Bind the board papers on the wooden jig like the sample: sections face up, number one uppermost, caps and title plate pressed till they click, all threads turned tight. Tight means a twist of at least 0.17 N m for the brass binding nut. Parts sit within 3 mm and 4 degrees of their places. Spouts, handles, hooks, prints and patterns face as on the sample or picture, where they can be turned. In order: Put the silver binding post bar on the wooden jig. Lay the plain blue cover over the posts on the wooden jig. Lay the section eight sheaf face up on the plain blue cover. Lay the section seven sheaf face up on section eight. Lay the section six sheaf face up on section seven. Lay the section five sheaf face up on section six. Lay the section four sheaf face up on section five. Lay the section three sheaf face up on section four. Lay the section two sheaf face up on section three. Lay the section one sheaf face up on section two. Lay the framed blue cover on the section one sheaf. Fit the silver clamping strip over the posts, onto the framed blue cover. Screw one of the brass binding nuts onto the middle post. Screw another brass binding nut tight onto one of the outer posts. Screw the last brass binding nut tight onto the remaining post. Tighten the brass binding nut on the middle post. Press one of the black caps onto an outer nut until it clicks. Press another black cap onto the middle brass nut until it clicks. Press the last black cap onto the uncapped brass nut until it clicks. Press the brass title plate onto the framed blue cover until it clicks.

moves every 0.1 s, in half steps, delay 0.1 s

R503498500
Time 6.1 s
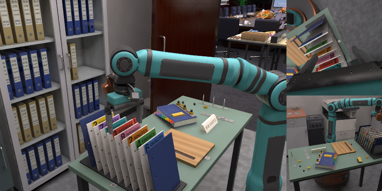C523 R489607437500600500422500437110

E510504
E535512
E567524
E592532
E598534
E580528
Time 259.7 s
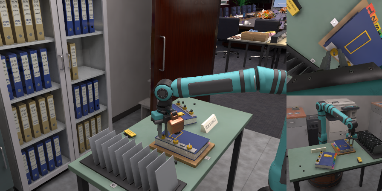C523 R527657505500600500598500522024

R502498500500652500500
R502498500500652500500
R502498500500654500500
R503498501501654502500
R503498500501654502500
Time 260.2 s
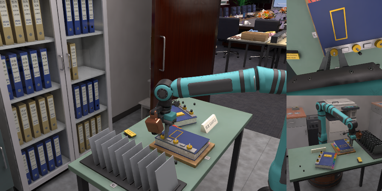C523 R527657505501600500568500426024

R503498500501652501500
R503498499500652500500
R503498499500652500500
R502498500500652500500
R502498500502652500500
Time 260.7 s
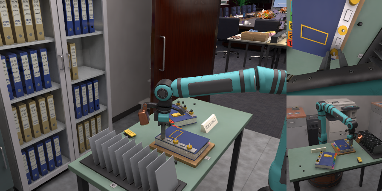C523 R527657505500600500471500404024

R502498499502654499500
R503498501502654499500
R503498500500654500500
R503498500500652500500
R503498499502652501500
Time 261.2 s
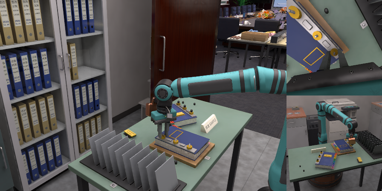C523 R527657505500600499403500477024

R502498499502654500500
R504498500500654500500
R502498500500654500500
R503498501499654498500
R503498501499646498500
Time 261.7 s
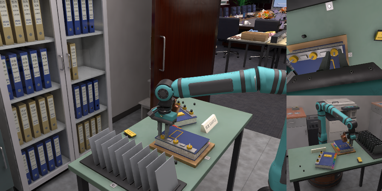C523 R527657505500600500431500572025

R503498500499608499500
R503498499500562500500
hold
hold
hold
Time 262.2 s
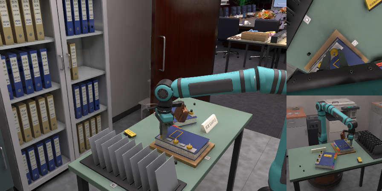C523 R527657505500600500471500596024

hold
R502498501500502500510
R502498501500502500509
hold
hold
R505484497
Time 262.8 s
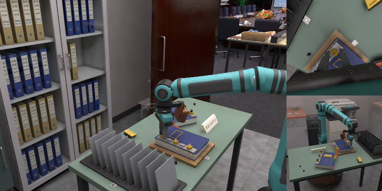C523 R527657505500600500471500596033

R506458495500498500500
R524446484500488500500
R550454465500474500500
R573478449499460502500
R584500443499452502500
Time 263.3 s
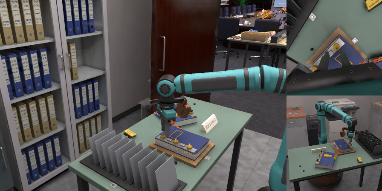C523 R532650501500600500461500592033

R570520451499454502500
R545538469500462500500
R521542484500450500500
R506530494501420498500
R501514498500388500500
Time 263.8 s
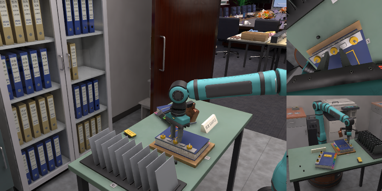C523 R541656494500600500432500573033

R503502500500368500500
R503498500500360500500
R504496498500358500500
R502496499500356500500
R502498498500356500500
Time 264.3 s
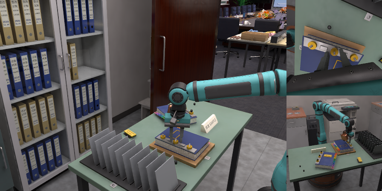C523 R541657494501600500401501489033

R502498500500356502500
R503498499499358502500
R503498499499358502500
R503498500500358500500
R503498500500356500500
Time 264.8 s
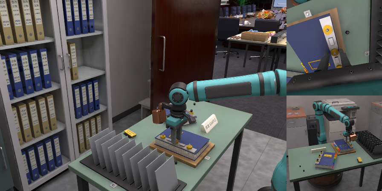C523 R541657494500600500454500411033

R502498499500356500500
R502498499500356500500
R502498500500358500500
R502498500500358500500
R502498501500358500500
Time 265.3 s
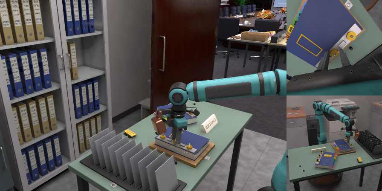C523 R541657494500600501548500412033

R503498499500356500500
R501498498500356500500
R502496499500356500500
R502496499500358500500
R502498499499358498500
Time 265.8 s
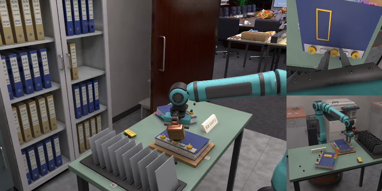C523 R541657494500600501600500492033

R502498500500358498500
R502498500500380500500
R503498499500422500500
hold
R501498498500488500500
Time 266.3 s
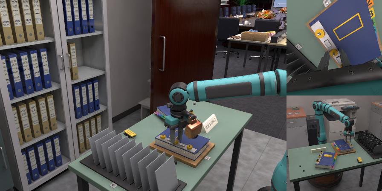C523 R541657494500600500580500560033

R501498498500498500468
hold
R503498500
hold
R503498500500524500500
R503498500500564500500
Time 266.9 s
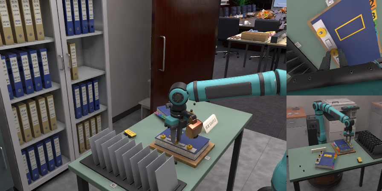C523 R541657494500600500580500560024

R503498500500604500500
R504498500500628500500
R504498502500638500500
R504498501500640500500
R504498500500642500500
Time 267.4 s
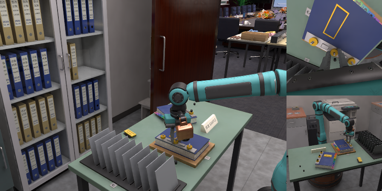C523 R541657494500600500600500492024

R504498499500640500500
R503498501500640500500
R503498501500640500500
R503498500500642500500
R503498500500642500500
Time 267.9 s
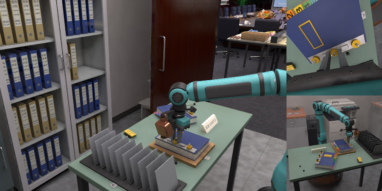C523 R541657494500600500551500414024

R502498501500642500500
R504498501500640500500
R504498500500640500500
R502498502500640500500
R503498501500642500500
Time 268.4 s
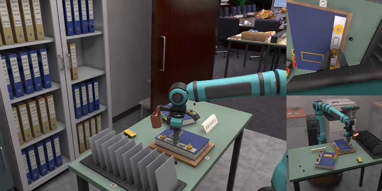C523 R541657494500600500458500409024

R503498501500642500500
R503498500500642500500
R503498500500640500500
R504498502500640500500
R504498501500640500500
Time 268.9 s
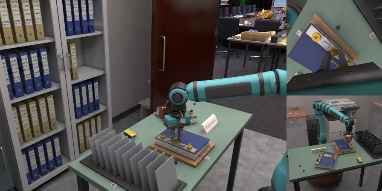C523 R541657494500600500401500483024

R504498500500642500500
R504498502500642498500
R503498501501642497500
R503498501501640497500
R503498500502618499500
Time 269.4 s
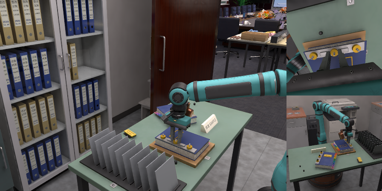C523 R541657494500600500430500572024

R501498498500578500500
hold
hold
hold
hold
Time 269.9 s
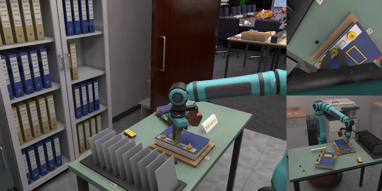C523 R541657494500600500466500594024

R502498501500522500500
R502498501500538500500
R502498501500538500500
hold
hold
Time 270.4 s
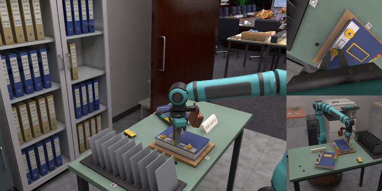C523 R541657494501600500482501598024

hold
hold
R500498500502502502510
R500498500502502502508
hold
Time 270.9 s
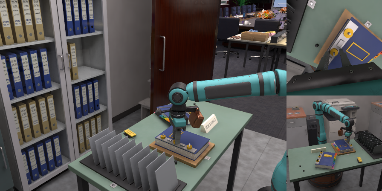C523 R541657494500600500484500599032

R502498498500500500500
R504494499
R504472503
R506448511500496500500
R517436545500486500500
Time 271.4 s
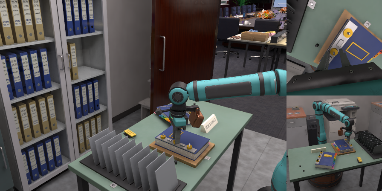C523 R541654495500600500483500599032

R530442586500472500494
R543456620500462500500
R549468636500456500500
R551482643502454501500
R551494645502454501500
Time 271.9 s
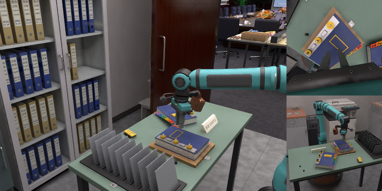C523 R548645516500600499461501592026

R551502646502454501500
R552508645503456499500
R551512646503456499500
R552514645503456499500
R552512647503454500500
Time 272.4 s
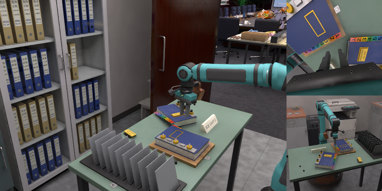C523 R558647544500600499435501576026

R551512646503454500500
R553512646501454499500
R551514646501454499500
R552514645502454499500
R550514645503454500500
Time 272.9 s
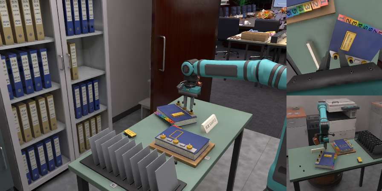C523 R567649573500600499414501552026

R552512647503456501500
R552512647502456499500
R550514646502454499500
R551518645502454499500
R549526644502454499500
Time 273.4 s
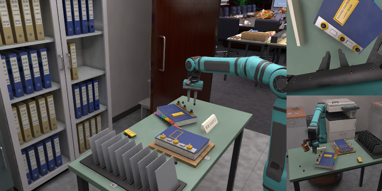C523 R577652602500600499403500523026

R550532640502454500500
R548540638502454500500
R544544630500456500500
R537542608500464500500
R529536582500472500500
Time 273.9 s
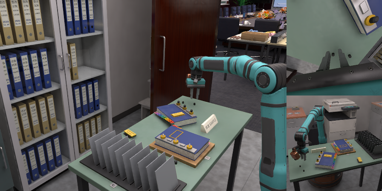C523 R586660628500600499400500493026

R519520549502484500500
hold
hold
hold
R498498498
hold
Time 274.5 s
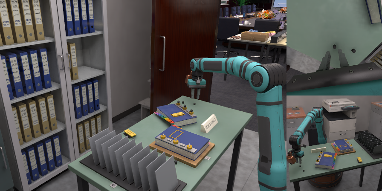C523 R589663635500600500401500486026

hold
hold
R497498495
hold
hold
R499496496
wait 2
R499518494
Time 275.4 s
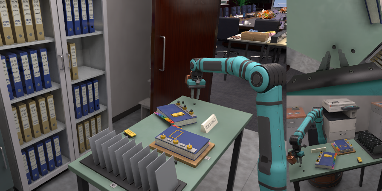C523 R588663635500600500401500486026

R499540490
R501554490
R501554492
R501536496
hold
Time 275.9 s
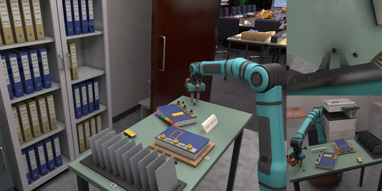C523 R588671634500600500401500486026

hold
R500498498500498500474
hold
hold
hold
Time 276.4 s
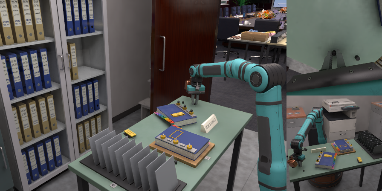C523 R588673634500600499401500485013

R501494496
R499472494
R498446486502498500500
R490420458502490500500
R485410425500480500500
R477412395500472500500
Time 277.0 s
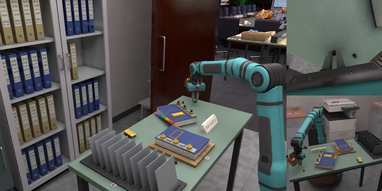C523 R588665631500600500402500483013

R473418377500468500500
R470434367500466500500
R469448362500466500500
R468466356498466499500
R469480353498466499500
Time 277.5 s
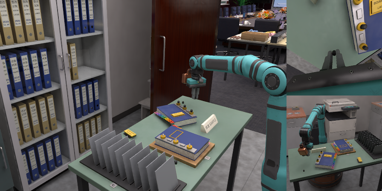C523 R582651607500600501408500461013

R470490351498466499500
R469494352499468502500
R467496351499468502500
R468496352499468502500
R468498349499466502500
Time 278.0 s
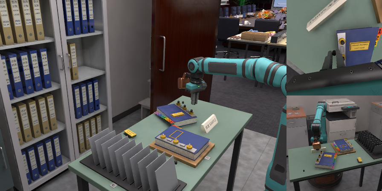C523 R576649578500600501419501442013

R469498351499466502500
R468498351499466502500
R468498351500466500500
R468498351500468500500
R468496351499468501500
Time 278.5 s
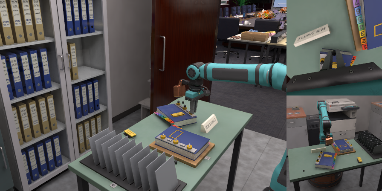C523 R569649548500600501435501424013

R468496350498468501500
R468496351497466500500
R468496350497466499500
R467496351498466501500
R468492351498468501500
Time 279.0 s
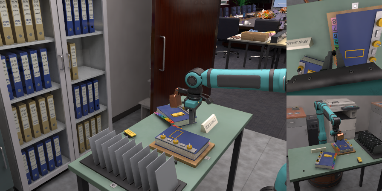C523 R563649519501600501454501411013

R468490353498468501500
R469484354498468501500
R470486362498468501500
R477500387498474501500
R484516421498482501500
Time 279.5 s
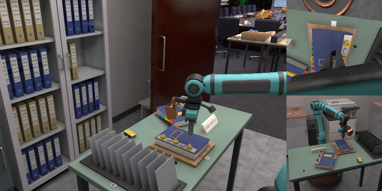C523 R556647491500600501475501403013

R492520457
hold
R498504492
hold
hold
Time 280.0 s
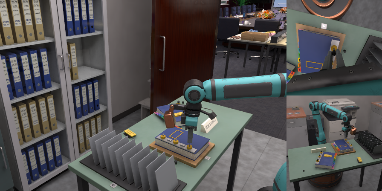C523 R555650483500600500480500402013

hold
hold
R502498500
R504498501
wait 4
R502506500
R502514500
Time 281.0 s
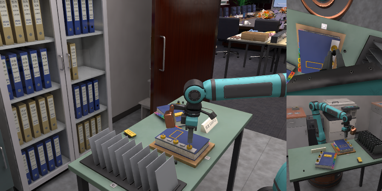C523 R555650484500600500480500402013

R502520500
R502518500
R502512500
hold
hold
